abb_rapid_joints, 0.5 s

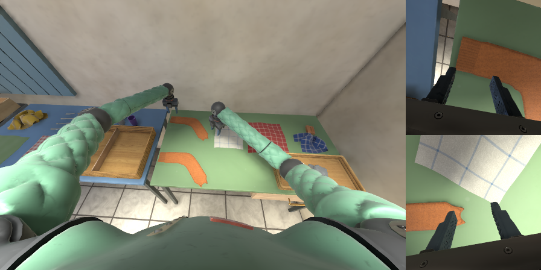R joints 35 23 -48 92 40 -100 98, 761 -91 908, 0 0 -100, -80 -60 0, 55. L joints 64 27 -80 56 71 -75 27, 970 248 901, 0 0 -100, -5 -100 0, 56. Torso joints 916. Base. Head 0 52. Camera 143 1 1667, 61 0 -79, 0 -100 0
T_ROB_R: MoveAbsJ [34.9,22.8,-47.7,92.3,40.1,-100.0,97.9], vmax, fine, tool0;
T_ROB_R: g_MoveTo 55.3;
T_ROB_L: MoveAbsJ [64.1,26.9,-79.8,56.3,71.1,-75.2,27.0], vmax, fine, tool0;
T_ROB_L: g_MoveTo 55.6;
Set_torso [916.0];
Set_base [0.0,0.0,0.0];
Set_head [0.0,52.0];

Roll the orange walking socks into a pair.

T_ROB_R: MoveAbsJ [38.3,13.9,-49.1,83.1,36.3,-99.3,103.9], vmax, fine, tool0;
T_ROB_L: MoveAbsJ [64.1,26.9,-79.8,56.4,71.1,-75.2,27.1], vmax, fine, tool0;
Set_base [0.0,0.1,0.0];
